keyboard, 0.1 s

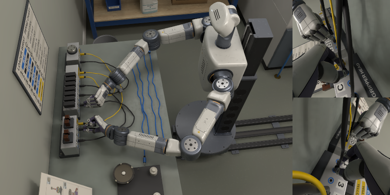R -340 1255 828, -95 30 -11, 12 0 -99, 0, tips 15 37 125, 18 55 126, 7 45 63, -10 43 56, -22 42 51. L -325 1258 683, -94 31 -11, 11 0 -99, 0, tips 15 -37 125, 16 -56 125, 7 -45 63, -11 -43 56, -22 -42 51. Base. Camera 1322, -1 82 57, 100 2 0

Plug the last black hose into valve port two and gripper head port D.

L> a1
